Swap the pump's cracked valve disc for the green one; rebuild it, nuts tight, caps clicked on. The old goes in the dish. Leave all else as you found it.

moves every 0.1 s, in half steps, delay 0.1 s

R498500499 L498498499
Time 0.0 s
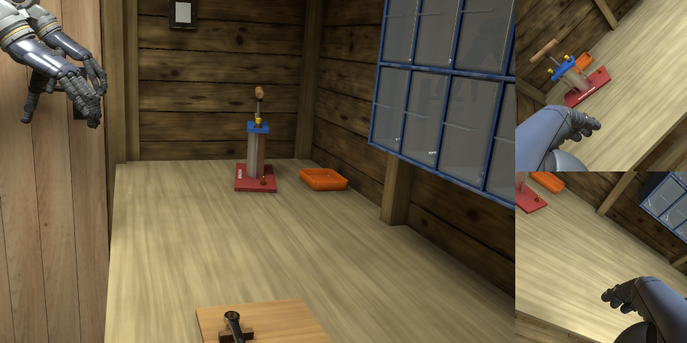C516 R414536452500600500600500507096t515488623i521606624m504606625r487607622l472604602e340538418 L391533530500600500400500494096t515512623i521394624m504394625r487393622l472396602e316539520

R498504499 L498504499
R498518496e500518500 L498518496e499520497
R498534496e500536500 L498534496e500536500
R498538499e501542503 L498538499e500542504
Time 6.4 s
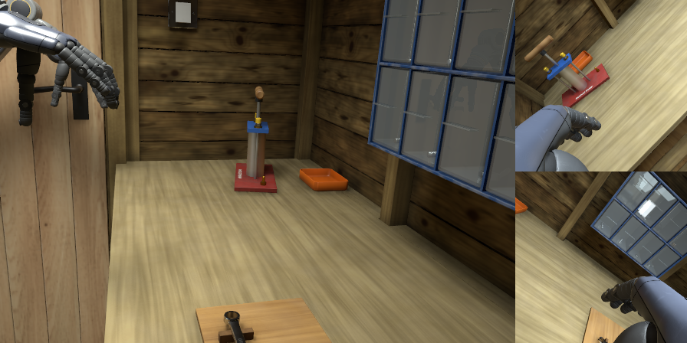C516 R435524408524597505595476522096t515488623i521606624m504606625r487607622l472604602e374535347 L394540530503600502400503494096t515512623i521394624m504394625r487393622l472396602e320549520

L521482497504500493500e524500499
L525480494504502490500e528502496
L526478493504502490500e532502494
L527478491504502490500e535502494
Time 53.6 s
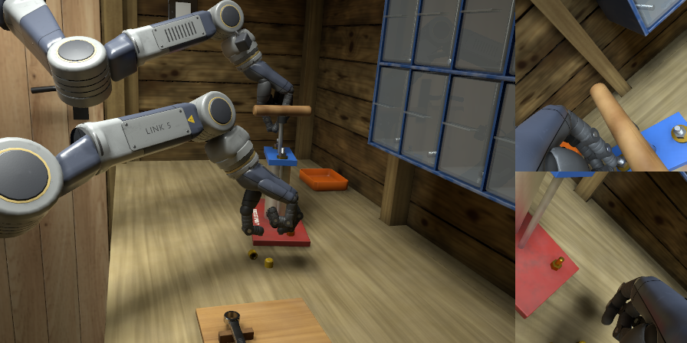C516 R508580432504599485597500525014t517526606i518568607m506543574r490540566l478539559e435540371 L510541492500600500402500482000t515459624i524449625m506449625r490459561l479460555e426515447

R481508523464498491500 L486490562500498500500t500514500i500485500m500485500r500502503l500501504
R481508523464498489500 L483492577500496500500i499490500r500501503l500500502e527490533
R481510523462496491500 L481496585500496500500l500500501e529490537
R483510523462496491500 L481498587500494500500t500501500e529492543
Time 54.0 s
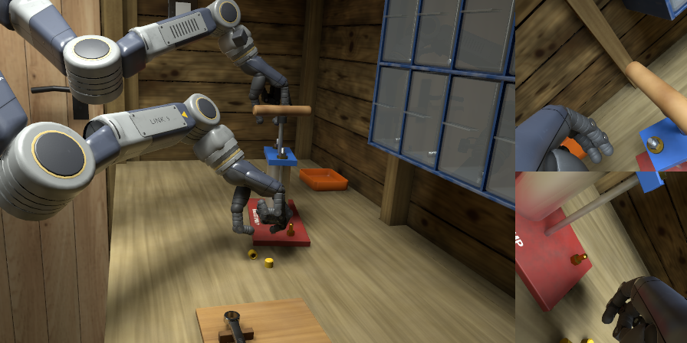C516 R505582436512590458596499526016t517525606i518568607m506543574r490540566l478539559e440537380 L507539507500600500402500481025t515473624i524433626m506433625r490461565l478461559e432513454

R483510523464498491500 L481500579500494500500r500499501
R483510521464498491500 L484498567500496500500
R485510520466498491500 L488498546500496500500
R485508516472498493500 L493498526
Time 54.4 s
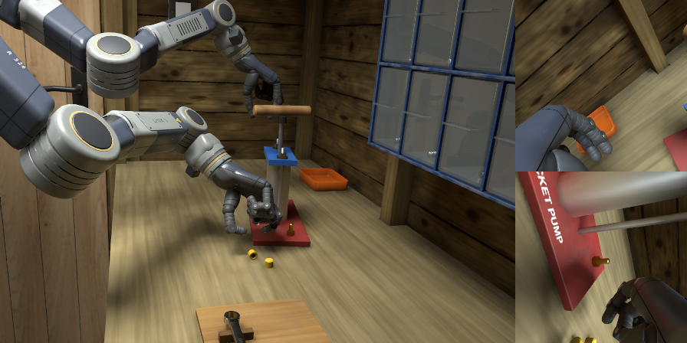C516 R502584440519574436596500529016t517525606i518568607m506543574r490540566l478539559e442534393 L504539524500600500403500477026t515474624i524433626m506433625r491460566l478461559e436512462

R490504510482498495500 L496498512
R494502506490498496500
R496502502494500498500
R498500498498500500500
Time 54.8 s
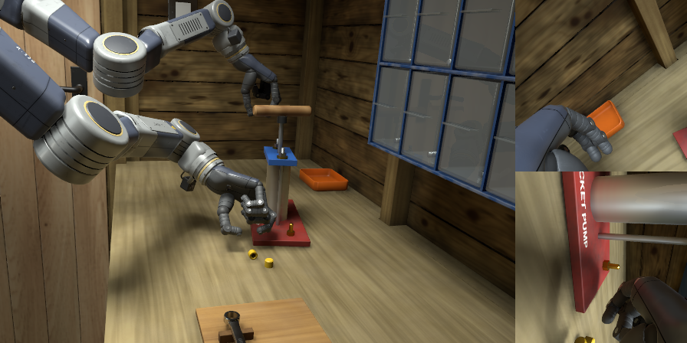C516 R501584442523564427596500530016t517525606i518568607m506543574r490540566l478539559e442533398 L503539526500600500403500476026t515474624i524433626m506433625r490460566l478461559e436512463

hold
L498498498
hold
hold
L498498498
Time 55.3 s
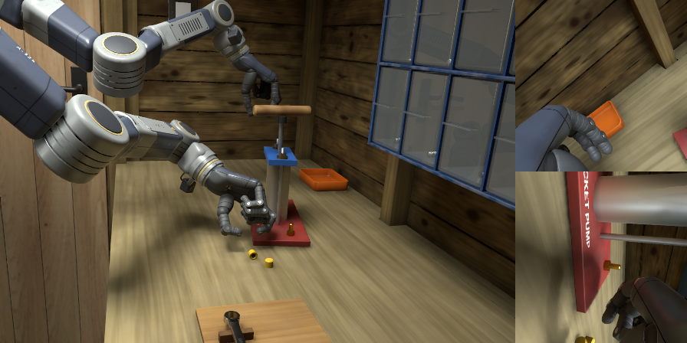C516 R501585442523564427596500530016t517525606i518568607m506543574r490540566l478539559e442533398 L503539526500600500403500476026t515474624i524433626m506433625r490460566l478461559e436512463

R498500498
L498498498
hold
L498498498
hold
R500506490
R505520474
R505528468
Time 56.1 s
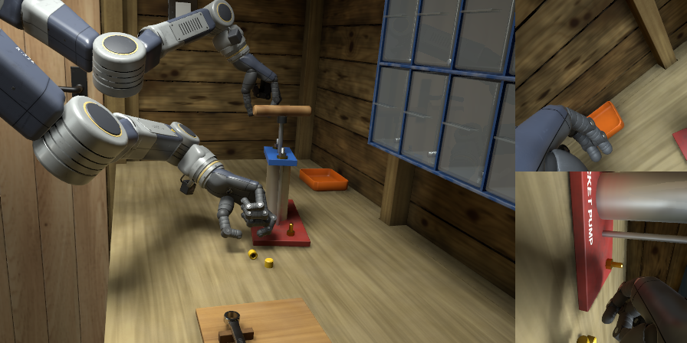C516 R501587440523564427595500530016t517525606i518568607m506543574r490540566l478539559e441534396 L503539526500600500403500476026t515474624i524433626m506433625r490460566l478461559e436512463

R505522472e501504484
R503512482
hold
hold
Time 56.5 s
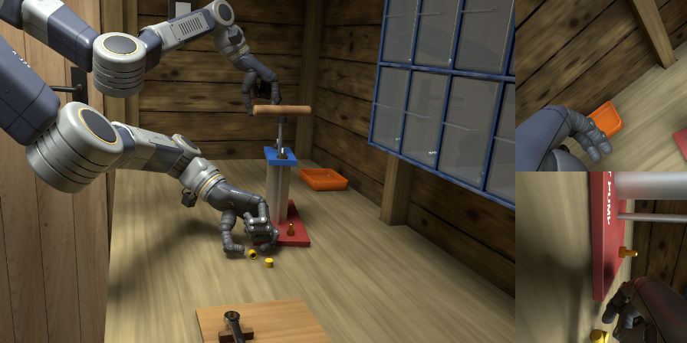C516 R502590436523564427596500530016t517525606i518568607m506543574r490540566l478539559e441535393 L503539526500600500403500476026t515474624i524433626m506433625r490460566l478461559e436512463

Rt500504500i500496500
Rt500505500
Ri500496500
Ri500495500
Rt500502500
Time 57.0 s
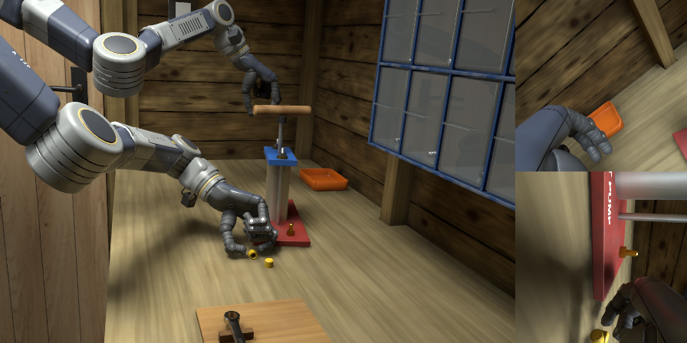C516 R502590436523564427596500530009t517530606i518564607m506543574r490540566l478539559e441535393 L503539526500600500403500476026t515474624i524433626m506433625r491460566l478461559e436512463

Ri500495500
Rt500502500i500495500
Rt500503500
Rt500503500i500495500
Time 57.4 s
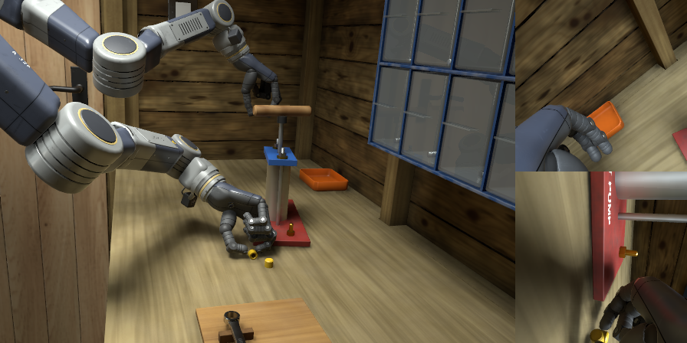C516 R502590436523564427596500530004t517532606i518559608m506543574r490540566l478539559e441535393 L503539526500600500403500476026t515474624i524433626m506433625r490460566l478461559e436512463

Rt500503500i500495500
Rt500500499i500499499
Rt501502498i501497497m500500499r500500499l501501499
Rt501505497i501495496m500500497r500500497l501500497
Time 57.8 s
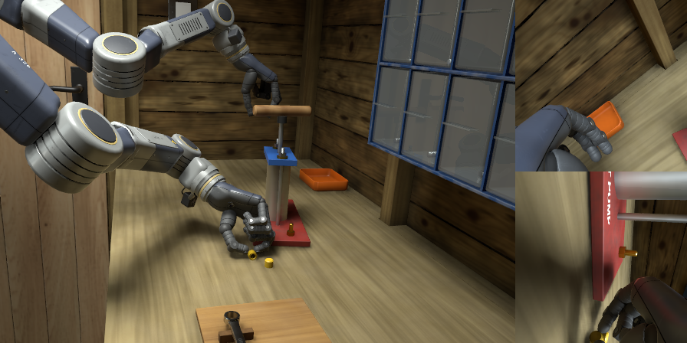C516 R502590436523564427596500530003t517533607i518557608m506543574r490540566l478539559e441535393 L503539526500600500403500476026t515474624i524433626m506433625r491460566l478461559e436512463

hold
Rt500506497i501494497m500500497r500500497l501500497
Rm500500497r500500497l501501497
Rm500500497
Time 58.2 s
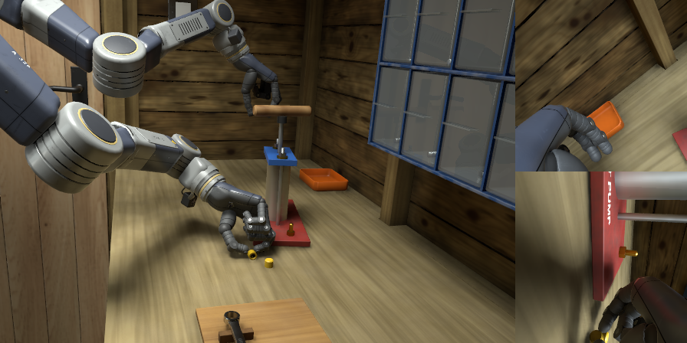C516 R502590436523564427596500530002t517533607i518557608m506544570r490540562l479539556e441535393 L503539526500600500403500476026t515474624i524433626m506433625r490460566l478461559e436512463

Rm500500497r500500497l500500498
Rt501505497m500500497r500500497l500500498
hold
Rm500500497r500501498l500501498
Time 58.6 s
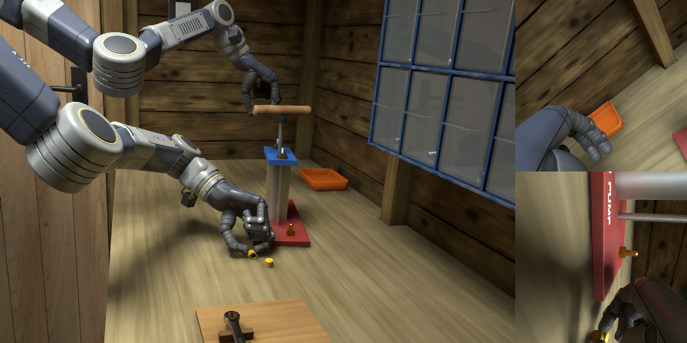C516 R502590436523564427596500530002t517533607i518557608m506544567r490540559l479540553e441535393 L503539526500600500403500476026t515474624i524433626m506433625r490460566l478461559e436512463

R498496500
R500482498506500500500
R498468498512500502500m500501498r499501499l500501499
R494468502516498507500
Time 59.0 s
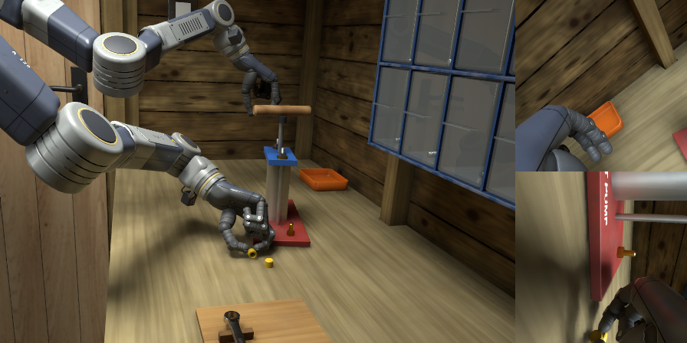C516 R503588436522567429596500530002t518533606i518557608m506544564r491541557l479540552e442535391 L503539526500600500403500476026t515474624i524433626m506433625r491460566l478461559e436512463

R488476508520498509500
R482482511526496509500r500501499l500501500
R475488515532494511500
R473490515534494511500
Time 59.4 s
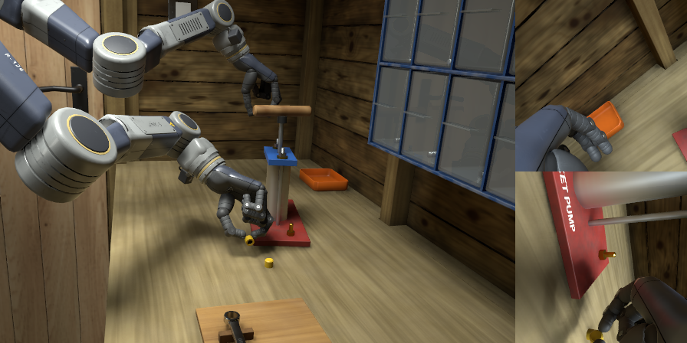C516 R499583438519579442595501532003t518534606i518557608m506545563r490542556l478542551e440537383 L503539526500600500403500476026t515474624i524433626m506433625r490460566l478461559e436512463

R473492515532494511500e485514467
R475492517532494511500
R477494517532494513500
R479496519532494513500
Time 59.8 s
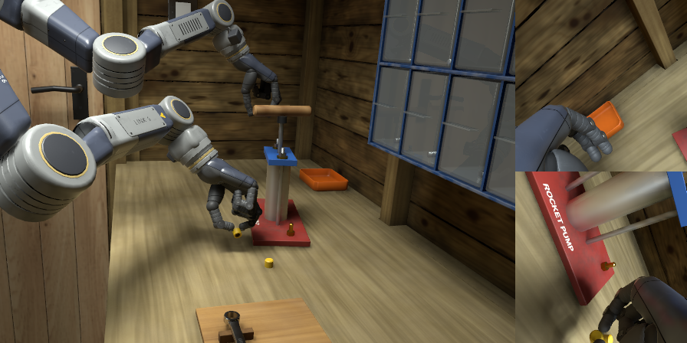C516 R494582443513592464593501537003t518533606i518557608m506545563r490542556l478542551e435541377 L503539526500600500403500476026t515474624i524433626m506433625r491460566l478461559e436512463

R481496521534494511500
R479498531532494513500
R479500541532494515500
R482502551530494515500
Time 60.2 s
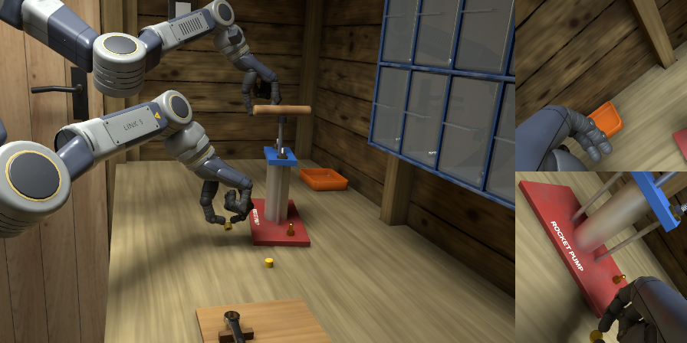C516 R489582450505599488591501541003t518534606i518557608m506545563r490542556l478542551e430544374 L503539526500600500403500476026t515474624i524433626m506433625r490460566l478461559e436512463

R486506556530494515500e502498508
R488508560530492515500e506496508
R490508560530492513500
R490508560530492515500
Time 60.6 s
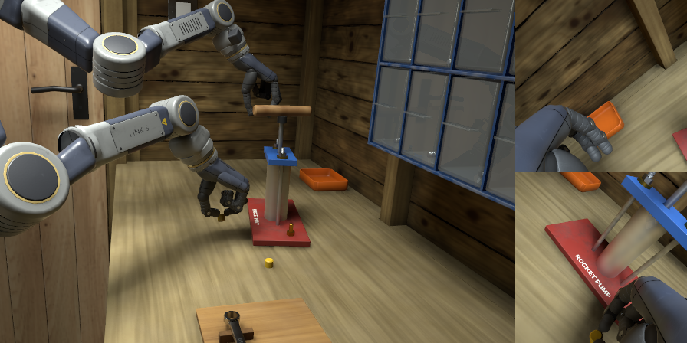C516 R486584464493599510588502547003t518534606i518557608m506545563r490542556l478542551e431544377 L503539526500600500403500476026t515474624i524433626m506433625r490460566l478461559e436512463

R490508558530494515500
R490508552528494513500
R490508546524494511500
R493504532518496507500
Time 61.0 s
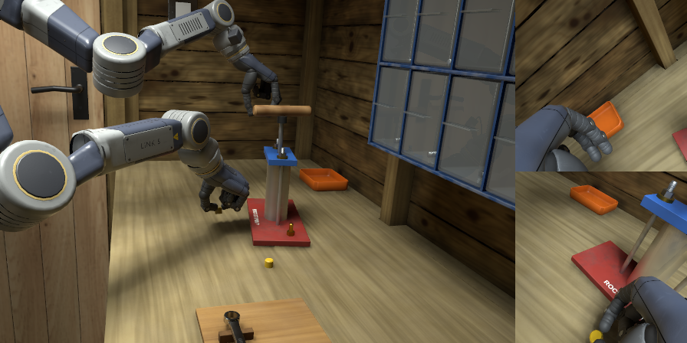C516 R484586477481594530586501551003t518534606i518557608m506545563r490542556l478542551e431544380 L503539526500600500403500476026t515474624i524433626m506433625r490460566l478461559e436512463

R495502518512498504500
R498500506
hold
R498498500
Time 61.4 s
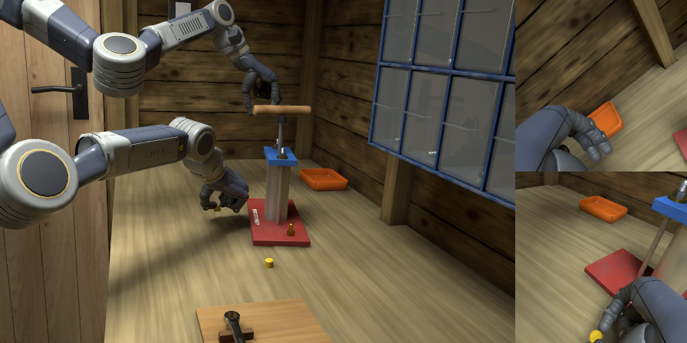C516 R483586481478591536585500553003t518534606i518557608m506545563r490542556l478542551e431544381 L503539526500600500403500476026t515474624i524433626m506433625r490460566l478461559e436512463

hold
hold
R498506500
R496514500
R496518500
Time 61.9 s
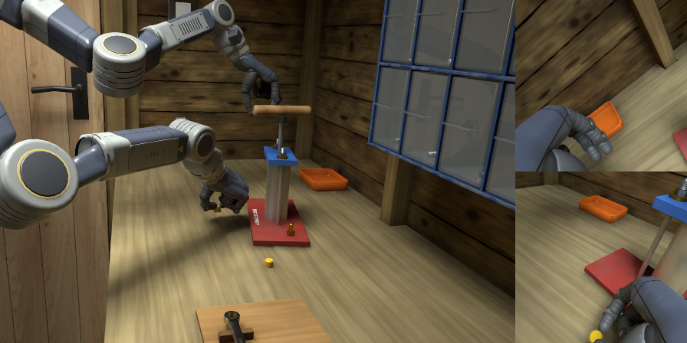C516 R483588481478591536585500553003t518534606i518557608m506545563r490542556l478542551e431544381 L503539526500600500403500476026t515474624i524433626m506433625r490460566l478461559e436512463

R498518498
R498510498
hold
hold
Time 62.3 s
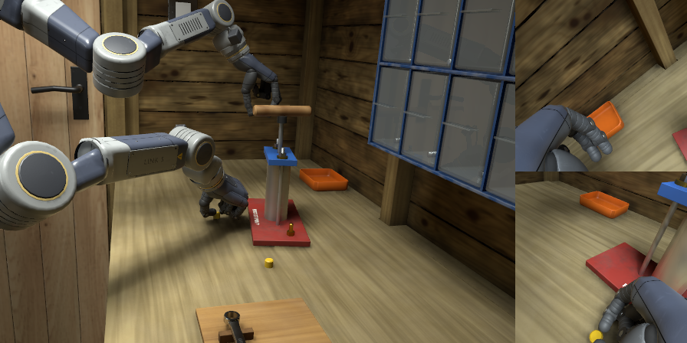C516 R483590481478591536585500553003t518534606i518557608m506545563r490542556l478542551e430545381 L503539526500600500403500476026t515474624i524433626m506433625r490460566l478461559e436512463

Rt500504498i501495498r500501500
Rt500501499i500498499
Rt500499500i500501500r500499500
Rt500497500i500502500r500499500
Rt500496501i499504500
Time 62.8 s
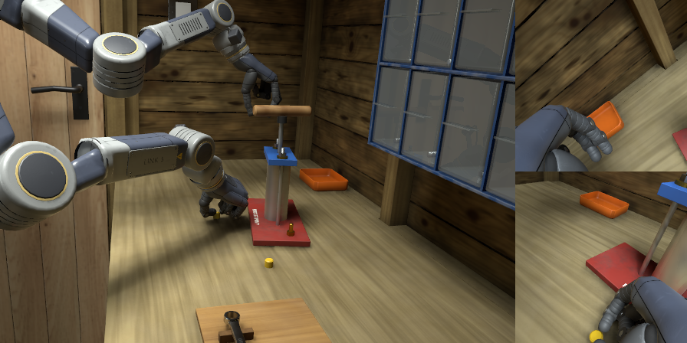C516 R483590481478591536585500553004t518533606i518558608m506545563r490542556l478542551e430545381 L503539526500600500403500476026t515474624i524433626m506433625r490460566l478461559e436512463

Rt500492500i499510500m500499503r500499502l500499502
Rt500494500m500499507r500499504
Rm500498507l501498506
Rm500500506r500499506l500499503
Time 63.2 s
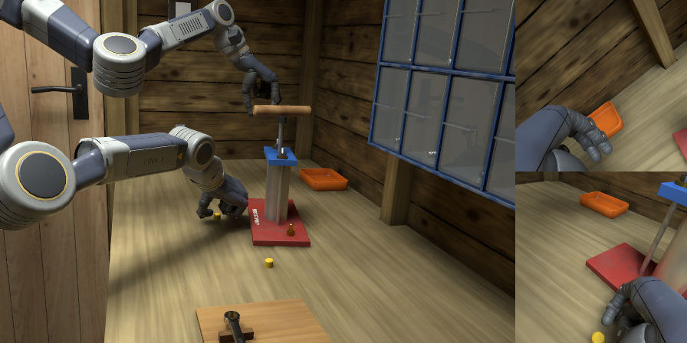C516 R483590481478591536585500553015t517525607i517568608m506543569r490541560l478541554e430545381 L503539526500600500403500476026t515474624i524433626m506433625r490460566l478461559e436512463

Rm500500505
R498496500r500500504l501499503
R498474498m500500503r500500502e512492494
R500450494498500500500t500504500i500497500r500500502l501499503
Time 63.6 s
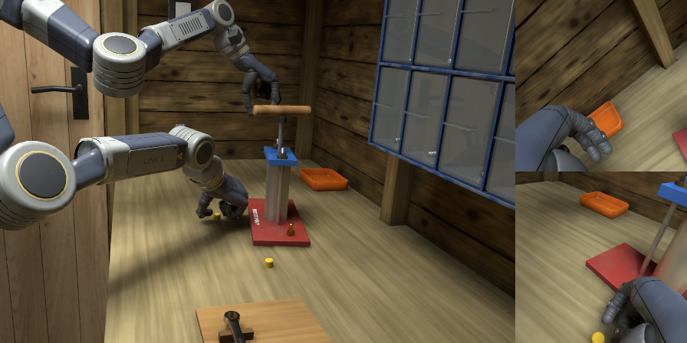C516 R483588481478591536585500553016t518525607i517568608m506543573r490540565l479539558e431544380 L503539526500600500403500476026t515474624i524433626m506433625r490460566l478461559e436512463

R503442478492504496500t499503499i500497499m500501500r500500501
R507444460484508491500t500503500m500501500l500500501
R508448444476510489500t500501499i500498499
R510450432470512487500t500501500i500499500m500500501
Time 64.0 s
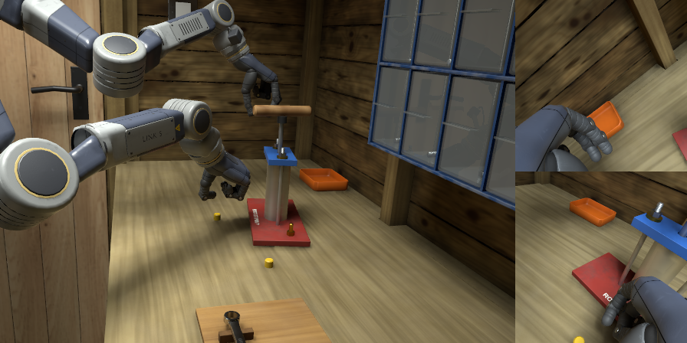C516 R485576472485595527588501548011t517528606i517565607m506544574r490540566l479539559e433543377 L503539526500600500403500476026t515474624i524433626m506433625r490460566l478461559e436512463

R512452428468512485500i500498500m500499500
R516452431468512485500t500499500i500500501e525478485
R524450439472512487500t500500501e532470489
R534446449476510489500i500501500
